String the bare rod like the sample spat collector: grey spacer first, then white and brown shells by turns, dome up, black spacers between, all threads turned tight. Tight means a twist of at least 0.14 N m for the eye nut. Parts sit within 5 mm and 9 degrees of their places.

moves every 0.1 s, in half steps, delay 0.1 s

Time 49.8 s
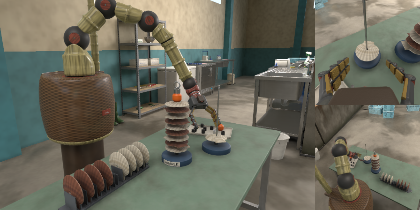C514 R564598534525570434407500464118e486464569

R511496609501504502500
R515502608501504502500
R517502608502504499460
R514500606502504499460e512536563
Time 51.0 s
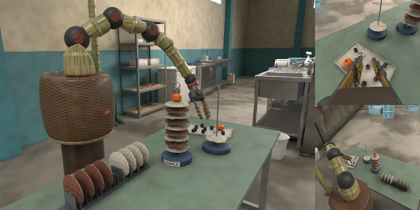C514 R570599581520571432404500471031e488475598

hold
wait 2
R498512494
R499532490
R500556485
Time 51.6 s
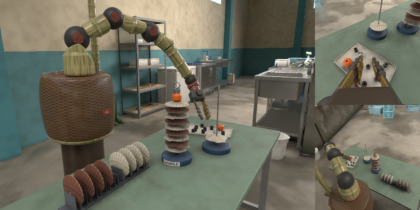C514 R570601581520571432404500471030e488475598

R502566487
R497558490
R497538497500498500500
R498512501
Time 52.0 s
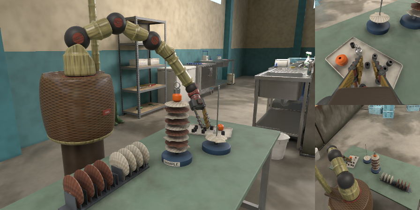C514 R571614578520571432404499471030e489487597

hold
hold
R498496499500500500479
hold
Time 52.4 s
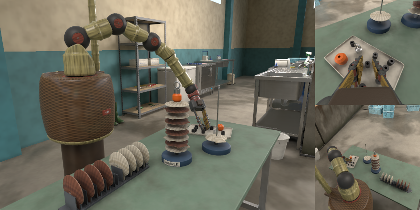C514 R571615579520571432405499470030e489489597

hold
hold
hold
hold
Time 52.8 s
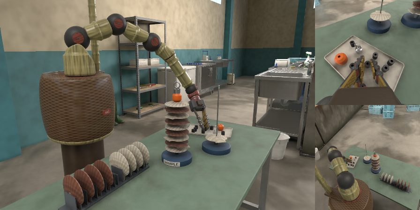C514 R571615579520571432404499470020e489489597

hold
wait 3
R498478499
R498456499
R499422496
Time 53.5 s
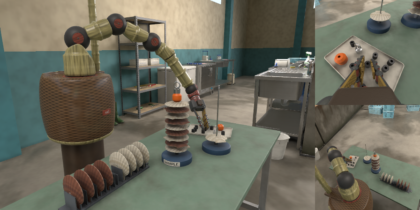C514 R571614579520571432404499470019e489488597

R494400487
R495386470500500500500
R497388453
R497394438500500500500
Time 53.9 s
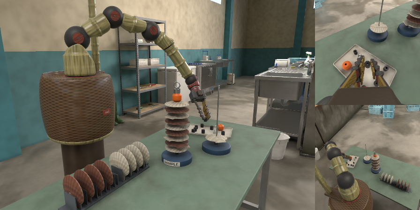C514 R571596576521571433405500469019e488471595

R496398430498498501500
R495398426498498501500
R496398428498498501500
R496398428
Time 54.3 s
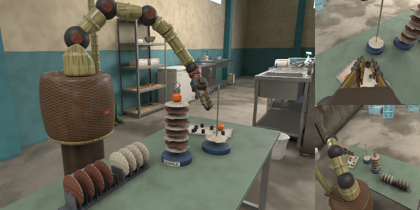C514 R571576563523571433405500468019e484452586

R496400428498498501500
R496400428
R496398428500498500500
R496398428500498500500
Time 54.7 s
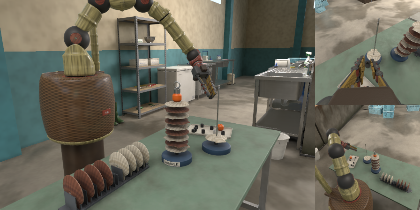C514 R571556548524571433406500466019e478435577

R498400428
R497408424498498501500
R497418418
R495448412
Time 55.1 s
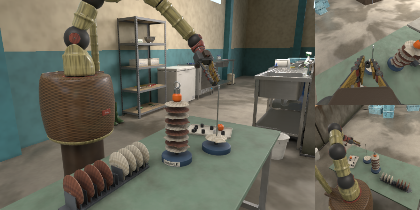C514 R571537533525571434407500464019e471422568

R496476414500500500500
R495498433
R496502457
R496502480
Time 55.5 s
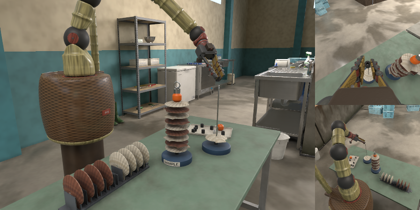C514 R571531516525571434407499464019e469418559

R495500491
hold
hold
hold
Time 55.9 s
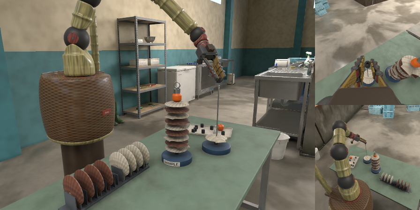C514 R570531514525571434407499464019e469418558

R498506499
R499516498
R498522499
R498518499
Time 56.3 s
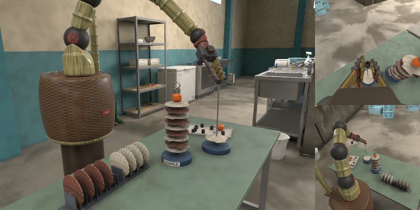C514 R571534513525571434407499464019e470419558

R496508499
hold
hold
R496498501
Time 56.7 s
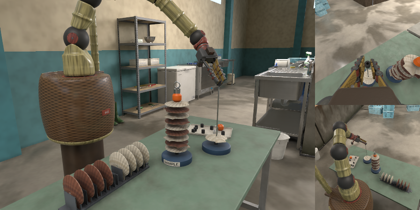C514 R571535513526570433407500464019e471421558

R495492504
R495498504
R494506502
hold
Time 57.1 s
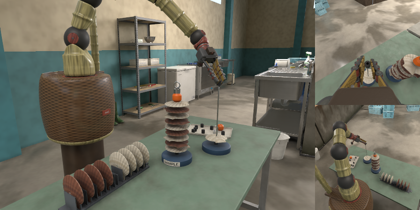C514 R571535514525571434407499464019e470420558

R496502499
hold
hold
R496512499
R496532499
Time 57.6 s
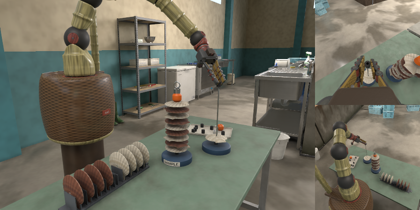C514 R571536514525571434407500464019e471421558

R496566499
R494592500
R493614498
R494612500
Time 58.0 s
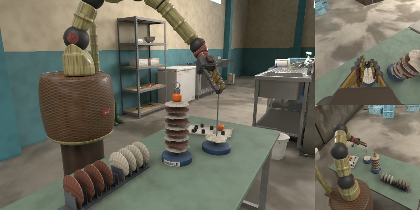C514 R571548514525570434407500464019e475429558

R494610500
R494610500
R494612500
R494612500
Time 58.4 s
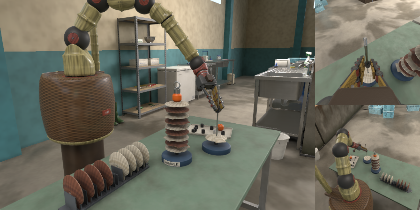C514 R571571514525570434407499464019e482444559

R494604500
R494588500e531580499
R494562500
R494538500500498500511
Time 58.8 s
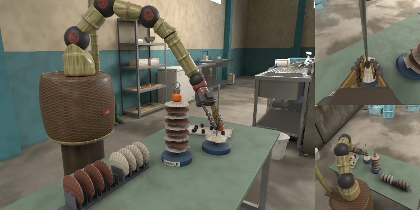C514 R571592514525570433407499464019e488461559

R494518500
hold
hold
hold
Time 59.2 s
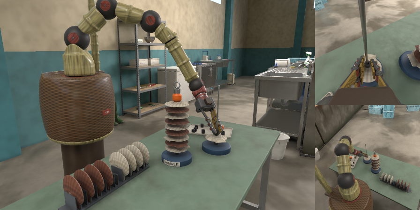C514 R571598514526570433407500463019e489465559

hold
hold
hold
hold
hold
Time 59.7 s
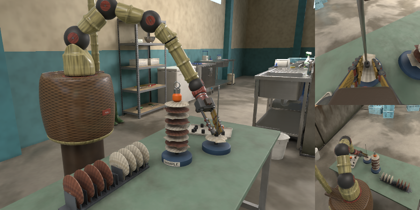C514 R571598514525570434407499463030e489465559

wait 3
R500496500
hold
hold
R498494499
R496492501
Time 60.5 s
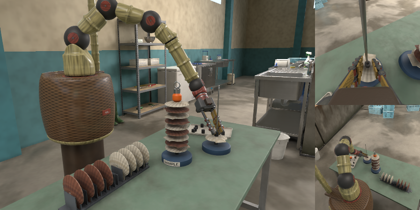C514 R571598514525570434407499463030e489465559

R491486513
R484478530
R471462556502502499500
R455450574502504501540
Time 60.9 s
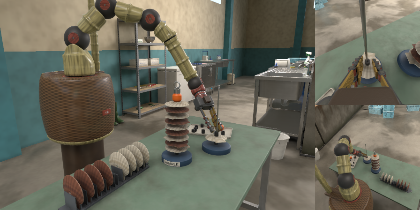C514 R568594520525571434407500464030e487461562

R430440566507508504540
R405444546510514507540
R393446525515520508540
R386450515515522510540
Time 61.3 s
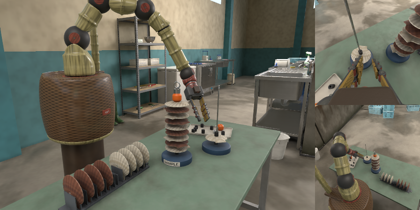C514 R554585531520574436405499469033e481449567

R384450509517522510540
R383454505519522509540
R380456497521522508540
R380458489521522508540
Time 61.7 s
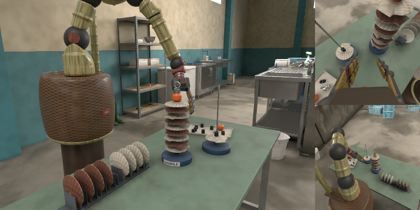C514 R531576532507583444402497483066e471432565

R380460481523522508540
R381464472523522508540
R384468465524520505532
R384474461526520505500
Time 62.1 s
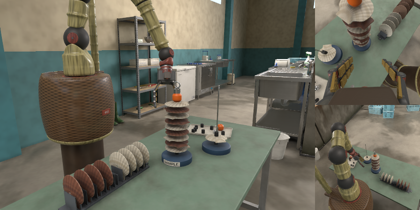C514 R507568528497591458400494496101e458417558

R386478452528520502500
R390480444528518502500
R394484435529518500500
R400490429529518498500
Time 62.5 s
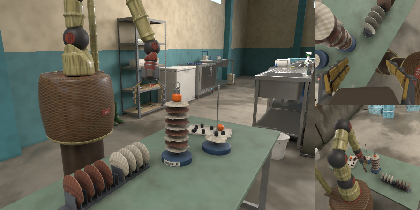C514 R485565518492597477400493506120e445406546

R406496421528518496500
R411500417527516494500
R416502412527516492500
R419506409527514492500
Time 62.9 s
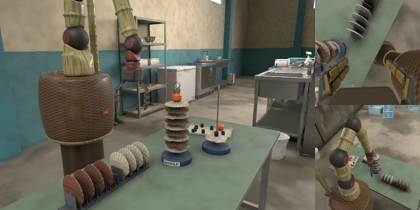C514 R467564501494600499402495517120e437400529

R425508405526514490500
R430510404526514488500
R436514402523514487500
R439518399523514485500
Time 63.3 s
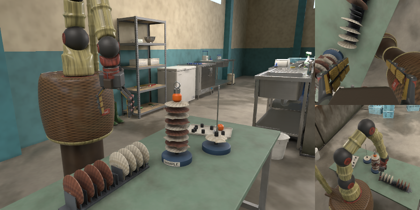C514 R451567479505598520404499527120e424405504

R445520397520514484500
R449522396520514482500
R453524397517512480500
R455524394515514481500
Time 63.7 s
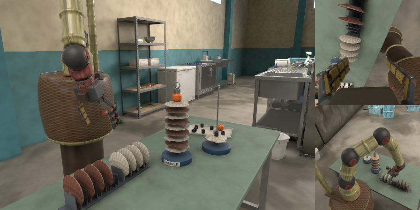C514 R441571460518593533407505536120e415414488

R459524395513514480500
R461526395513514480500
R463528394510514478500
R466528391508514479500
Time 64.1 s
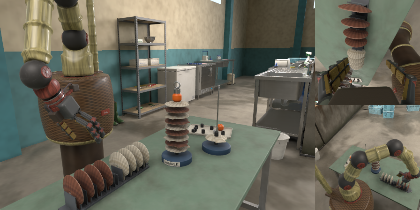C514 R433577437535585541412514545120e404430471

R469528392508514477500
R471526400506514479500
R476520426506512484500
R486512452503508489500
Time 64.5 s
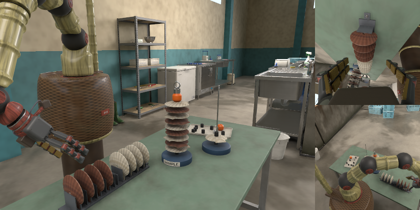C514 R427583415550575542420523555120e393450457

R496504478
R500498494498502499500
R501494504
hold
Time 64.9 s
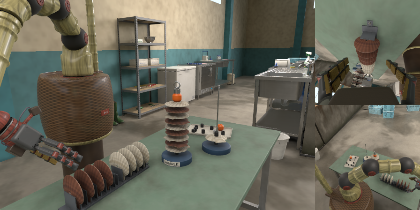C514 R426585411554573542422526557120e390458454

hold
hold
hold
hold
